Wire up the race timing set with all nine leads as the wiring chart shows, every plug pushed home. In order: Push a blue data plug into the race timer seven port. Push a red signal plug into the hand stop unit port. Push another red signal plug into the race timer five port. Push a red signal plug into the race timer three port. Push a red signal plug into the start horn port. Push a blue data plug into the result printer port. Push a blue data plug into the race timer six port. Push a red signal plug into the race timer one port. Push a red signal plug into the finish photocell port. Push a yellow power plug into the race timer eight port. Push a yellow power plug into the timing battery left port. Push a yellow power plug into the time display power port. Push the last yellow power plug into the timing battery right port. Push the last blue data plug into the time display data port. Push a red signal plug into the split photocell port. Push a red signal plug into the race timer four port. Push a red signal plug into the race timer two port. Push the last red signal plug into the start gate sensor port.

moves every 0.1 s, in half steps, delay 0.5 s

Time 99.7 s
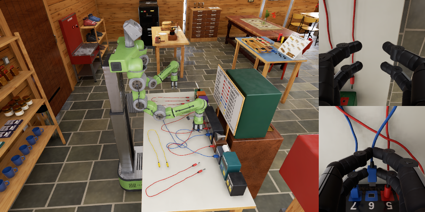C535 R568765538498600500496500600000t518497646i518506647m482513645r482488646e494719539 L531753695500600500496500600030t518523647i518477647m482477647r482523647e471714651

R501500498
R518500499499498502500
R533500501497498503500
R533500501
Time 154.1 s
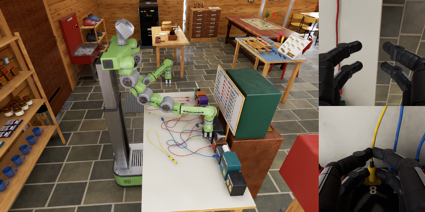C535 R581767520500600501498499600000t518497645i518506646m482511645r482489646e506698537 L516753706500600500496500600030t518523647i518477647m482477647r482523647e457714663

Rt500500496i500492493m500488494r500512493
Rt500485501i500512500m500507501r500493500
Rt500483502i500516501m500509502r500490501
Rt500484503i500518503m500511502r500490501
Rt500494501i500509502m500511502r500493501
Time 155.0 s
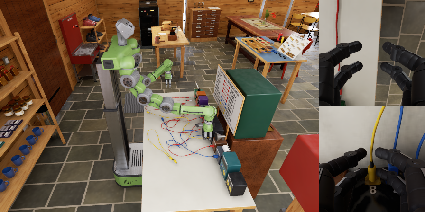C535 R581767520501600500498500600018t518482646i518516646m482514646r482483646e505699537 L516753706500600500496500600030t518523647i518477647m482477647r482523647e456714663

Rm500512502
R496498505m500512503
R496496505m500512503
R495490503m500512503
R485472509
R469454519500498500500
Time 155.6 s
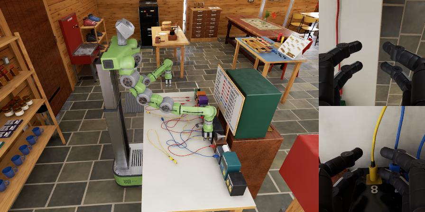C535 R581767520501600501499500600026t518479647i518521646m482518645r482479647e505699537 L516753706500600500496500600030t518523647i518477647m482477647r482523647e456714663

R439456544500486500500m500505501
R411468569499472502500m500494499
R393484586499456502500m500492499
R392494590500446503500m500492498
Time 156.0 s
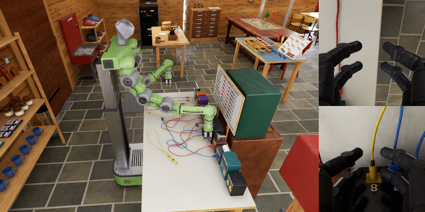C535 R581765520501600501499499600026t518479647i518521646m482523647r482479647e505699537 L516753706500600500496500600030t518523647i518477647m482477647r482523647e456714663

R396502588499438504500m500495499
R404504584499434504500
R409504578499432504500m500499500
R414502575500432503500
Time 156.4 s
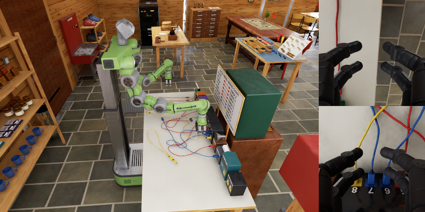C535 R567758531501600500485500599026t518479647i518521646m482527648r482479647e493705542 L516753706500600500496500600030t518523647i518477647m482477647r482523647e456714663

R417502572500432503500
R420502571500432503500
R424502569497432503500
R428502570499432502500
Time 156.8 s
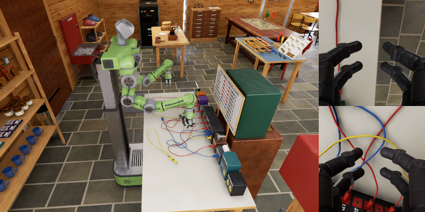C535 R547758549500600499444501583026t518479647i518521646m482521647r482479647e473711550 L516753706500600500496500600030t518523647i518477647m482477647r482523647e457714663

R430502572499432502500
R431500573499432502500
R431502576499432502500
R433502580500432503500
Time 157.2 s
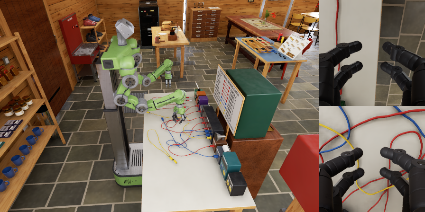C535 R530758564500600498412501548026t518479647i518521646m482521647r482479647e457711553 L516753706500600500496500600030t518523647i518477647m482477647r482523647e457714663

R432502581500434503500
R431500583500434500500
R424502585500434500500
R413502586500434500500
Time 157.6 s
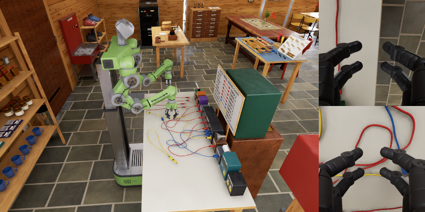C535 R514759581501600496400501494026t518479647i518521646m482521647r482479647e445710552 L516753706500600500496500600030t518523647i518477647m482477647r482523647e457714663

R399504583500436500500
R393506576502440501500
R395512557502450501500
R409520537502464501500
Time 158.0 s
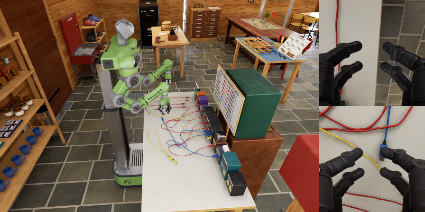C535 R502759597503600495411500454026t518479647i518521646m482521647r482479647e442710551 L516753706500600500496500600030t518523647i518477647m482477647r482523647e457714663

R437530514502478501500
R464536497502488501500
R485524493
hold
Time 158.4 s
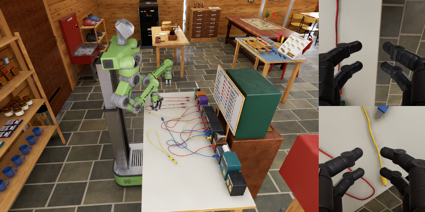C535 R482760613505600496440500420026t518479647i518521646m482521647r482479647e441710550 L516753706500600500496500600030t518523647i518477647m482477647r482523647e457714663

R498500499
hold
R498502499
R493510502
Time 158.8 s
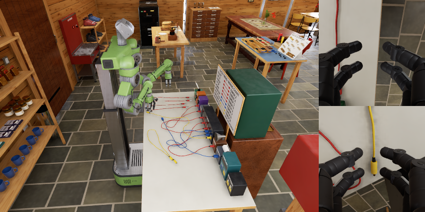C535 R470767616506600497453500412026t518479647i518521646m482521647r482479647e440713546 L516753706500600500496500600030t518523647i518477647m482477647r482523647e457714663

R487518503502498501500
R487524500
R491522498
R495514496
hold
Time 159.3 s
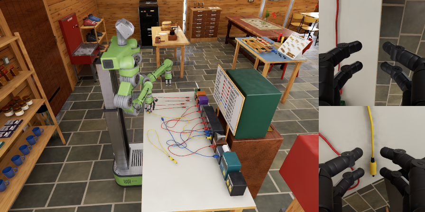C535 R470767616506600497452500412026t518479647i518521646m482521647r482479647e440713546 L516753706500600500496500600030t518523647i518477647m482477647r482523647e457714663

hold
hold
R497512497499500502500t500505500i500496500m500495500r500505500
R497522497
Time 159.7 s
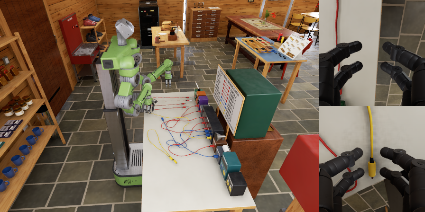C535 R468772616505600498453500412026t518479647i518521646m482521647r482479647e440715545 L516753706500600500496500600030t518523647i518477647m482477647r482523647e457714663

R498522499t500505500i500496500m500495500r500505500
R498514499t500505500i500495500m500495500r500505500
Rt500505500m500495500r500504500
Rt500505500i500495500r500504500
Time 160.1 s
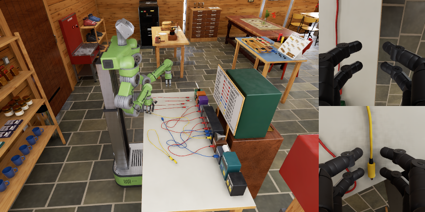C535 R468773616504600498453500412024t518480647i518520646m482520647r482480647e440715545 L516753706500600500496500600030t518523647i518477647m482477647r482523647e457714663

Rt500505500i500495500m500495500r500505500
Rt500505500i500495500
Rt500505500i500495500m500495500r500499500
Rt500505500i500495500m500501500r500499500
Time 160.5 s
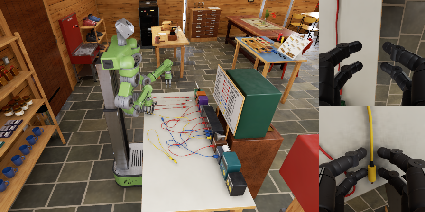C535 R468775616504600498453500412012t518487647i518515646m482516646r482485646e440716545 L515753706500600500496500600030t518523647i518477647m482477647r482523647e457714663

Rt500506500i500494500m500501500
Rt500507499i500493499m500501500
Rt500509496i500488495m500491497r500509497
R498512496t500523486i500468481m500471485r500528485
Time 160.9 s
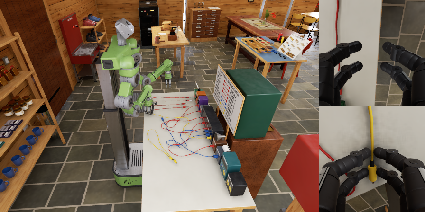C535 R468775616504600498453500412003t518492647i518510647m482514647r482487647e440716545 L515753706500600500496500600030t518523647i518477647m482477647r482523647e457714663

Rt500534476i500454465m500457471r500542471
R498510496t500536473i500451459m500454466r500544466
Rr500543467
Ri500451460
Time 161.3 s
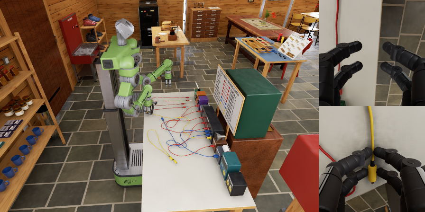C535 R468775616504600498453500412001t518494648i518511648m482515646r482486646e440716545 L515753706500600500496500600030t518523647i518477647m482477647r482523647e457714663

Rt500533475i500453461r500543468
Ri500455462
hold
hold
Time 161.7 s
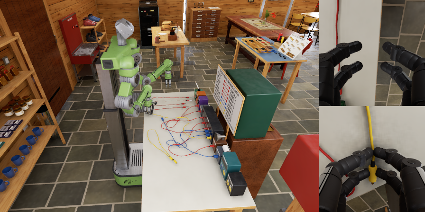C535 R468775616504600497453500412000t518496647i518510647m482512645r482490645e440716545 L515753706500600500496500600030t518523647i518477647m482477647r482523647e457714663

R498500499
R500488500500502497500
R508458506500504497500
R520428516500508500500
R547408528500524500500
R573400533500542500500
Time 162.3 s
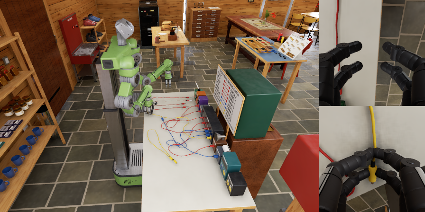C535 R468775616504600498453500412000t518498646i518507646m482512645r482490645e440716545 L515753706500600500496500600030t518523647i518477647m482477647r482523647e457714663

R593402521500556500500
R604412499500564500500
R601428473501568498500
R595440456503568497500
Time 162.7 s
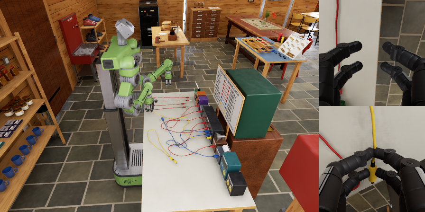C535 R470768618504600497451500413000t518498646i518507646m482512645r482490645e441714547 L516753706500600500496500600030t518523647i518477647m482477647r482523647e457714663

R587450447509568492500
R581454444514570486500
R576460443515570484500
R572462442517568485500
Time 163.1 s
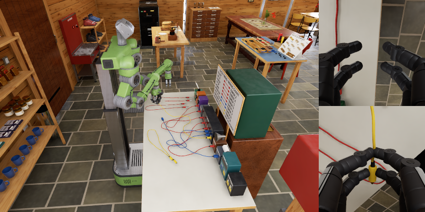C535 R488748622502600496423499437000t518498646i518507646m482512645r482490645e448705560 L516753707500600500496500600030t518523647i518477647m482477647r482523647e457714663

R568468434516568487500
R563474428513568490500
R557482420512568494500e508504486
R552488413511568496500e505496484
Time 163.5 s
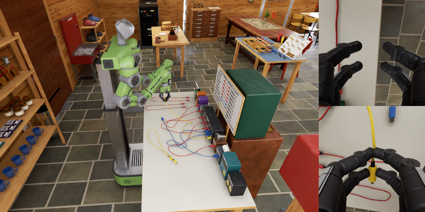C535 R510736611508600502401508488000t518498646i518507646m482512645r482490645e453703560 L516753706500600500496500600030t518523647i518477647m482477647r482523647e457714663

R547492407508568499500
R545498403507568501500
R544498397507568501500e522498489
R548498390506568502500e527494486
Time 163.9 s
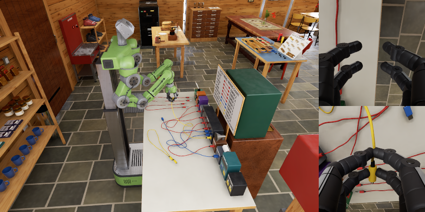C535 R523730599517598507406514532000t518498646i518507646m482512645r482490645e455706559 L516753707500600500496500600030t518523647i518477647m482477647r482523647e457714663

R553498381505568504500e541492484
R555500377505564504500e548484479
R553498383503552503500e547478476 Le500500500
R544498397502540504500
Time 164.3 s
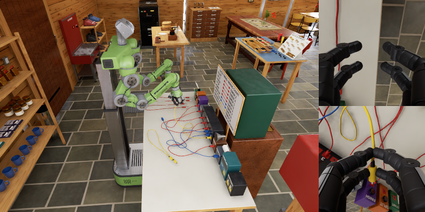C535 R533728580520598505433510574000t518498646i518507646m482512645r482490645e457706556 L515753706500600500496500600030t518523647i518477647m482477647r482523647e457714663

R534498420500524503500
R525498440499512502500
R512498469497504500500
hold
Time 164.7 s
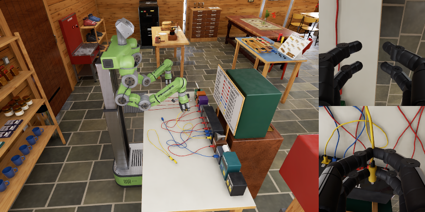C535 R544728556519598500475504597000t518498646i518507646m482512645r482490645e465704552 L516753706500600500496500600030t518523647i518477647m482477647r482523647e457714663

hold
R497498500
hold
hold
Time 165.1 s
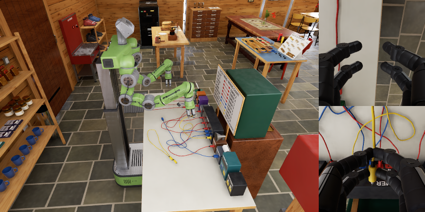C535 R553728537516599498496503600000t518498646i518507646m482512645r482490645e474700547 L516753706500600500496500600030t518523647i518477647m482477647r482523647e456714663

hold
R499498502
R499498502
hold
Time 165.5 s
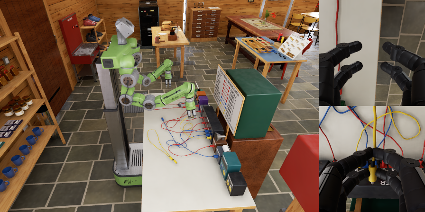C535 R553728536516599497496504600000t519497646i518507646m482512645r482490645e474700547 L515753706500600500496500600030t518523647i518477647m482477647r482523647e456714663

hold
B500498500
B500492500
B500484500
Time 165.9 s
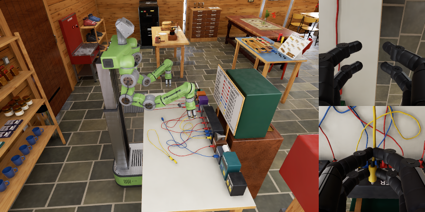C535 R553728536516599497496504600000t519497646i518507646m482512645r482490645e474700547 L516753706500600500496500600030t518523647i518477647m482477647r482523647e456714663

B499475500
B499467500
B499459500
B500453500
B500447501
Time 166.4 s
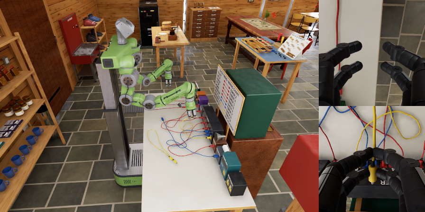C535 R553728536516599497496504600000t519497646i518507646m482512645r482490645e474700546 L516753706500600500496500600030t518523647i518477647m482477647r482523647e457714662

B500441501
B499437501
B499434500
B499432500
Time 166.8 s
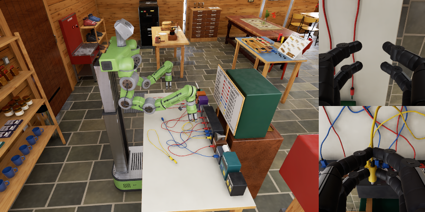C535 R553728520516599497496504600000t519497646i518507646m482512645r482490645e474700528 L516753690500600500496500600030t518523647i518477647m482477647r482523647e457714644

B500430500
R498500499 B500430500
B500431500
B499434500
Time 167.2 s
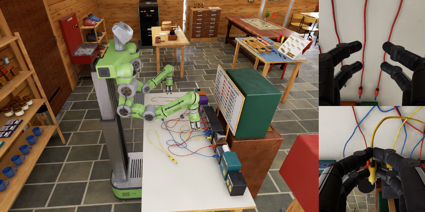C535 R554728499516599497496504600000t519497646i518507646m482512645r482490645e475700509 L517753669500600500495500600030t518523647i518477647m482477647r482523647e457714625

B499437501
B499442501
B500447500
B500452500
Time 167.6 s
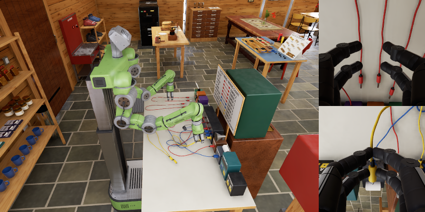C535 R555728470516599497496504600000t519497646i518507646m482512645r482490645e476700480 L517753640500600500495500600030t518523647i518477647m482477647r482523647e459714596

B500459500
B499467501
B499475500
B500483500
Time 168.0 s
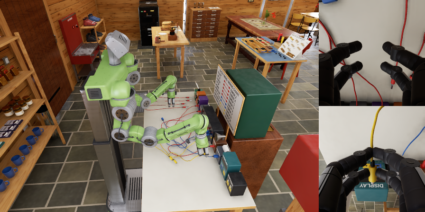C535 R556728440516599497495503600000t519497646i518507646m482512645r482490645e477700448 L518753610500600500495500600030t518523647i518477647m482477647r482523647e460714564

B500491500
hold
hold
hold
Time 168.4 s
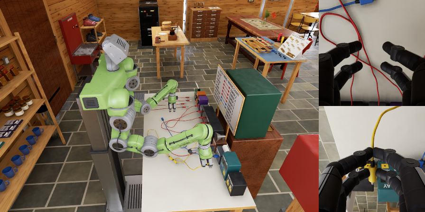C535 R557729425516599498495503600000t519497646i518507646m482512645r482490645e478700436 L519753595499600500495500600030t518523647i518477647m482477647r482523647e460714552

hold
hold
R511534496503500515500
R526572500505500529500
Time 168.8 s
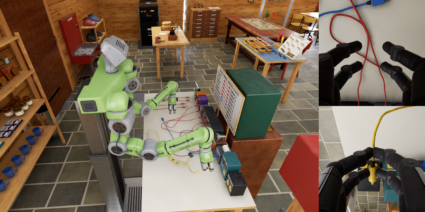C535 R557728421516599497495503600000t519497646i518507646m482512645r482490645e478700431 L519753591500600500495500600030t518523647i518477647m482477647r482523647e460714547

R539608503503500528500
R547624505502500520500
R546624504
R544606502
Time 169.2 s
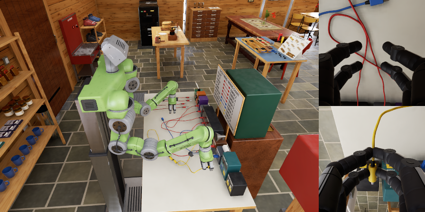C535 R557729422515599497495503600000t519497646i518507646m482512645r482490645e480700431 L519753591500600500495500600030t518523647i518477647m482477647r482523647e460714547

R539582503
R534554502501502496500
R522528502
hold
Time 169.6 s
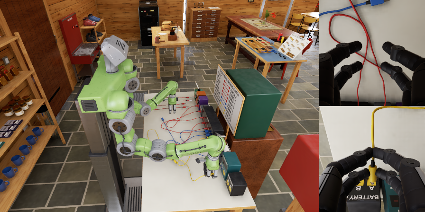C535 R566751422496600500495500600000t519497646i518507646m482512645r482490645e493704430 L519753591500600500495500600030t518523647i518477647m482477647r482523647e460714547

hold
hold
hold
hold
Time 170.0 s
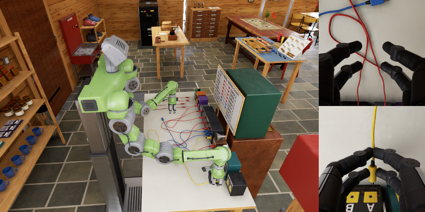C535 R573766422496600500495500600000t519497646i518507646m482512645r482490645e499706430 L519753591500600500495500600030t518523647i518477647m482477647r482523647e460714547

R521500494500496500500e525498497
R540500489498492499500e543484494
R540500491500492500500
R530496498
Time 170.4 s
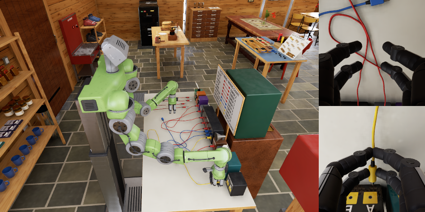C535 R574767423497600500496500600000t519497646i518507646m482512645r482490645e499707430 L519753591500600500495500600030t518523647i518477647m482477647r482523647e460714547

R516498500
R510498500
R506498499
R506496499
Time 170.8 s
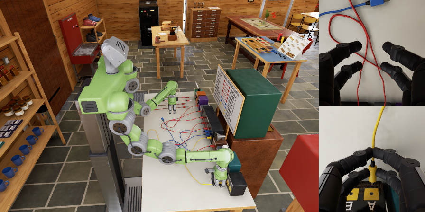C535 R578768422497600500493500600000t519497646i518507646m482512645r482490645e503706429 L519753591500600500495500600030t518523647i518477647m482477647r482523647e460715547

hold
hold
hold
hold
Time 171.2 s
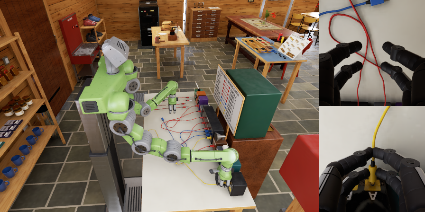C535 R583768421497600500491500600000t519497646i518507646m482512645r482490645e508702429 L519753591500600500495500600030t518523647i518477647m482477647r482523647e460715547

R508494499
R516492500
R518490499
R520490501
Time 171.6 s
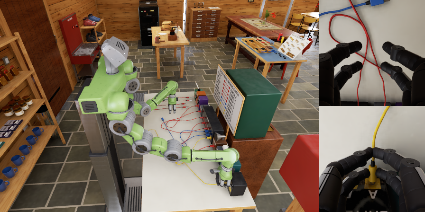C535 R584768421497600500491500600000t519497646i518507646m482512645r482490645e509701429 L519753591500600500495500600030t518523647i518477647m482477647r482523647e460715547

R521490499
R518490499
R518490499
hold
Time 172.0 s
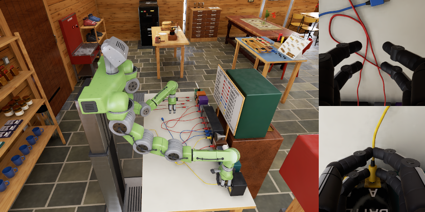C535 R585767421496600500491500600000t519497646i518507646m482512645r482490645e511699429 L519753591500600500495500600030t518523647i518477647m482477647r482523647e460715547

hold
R504494498
R494496498
R494498498
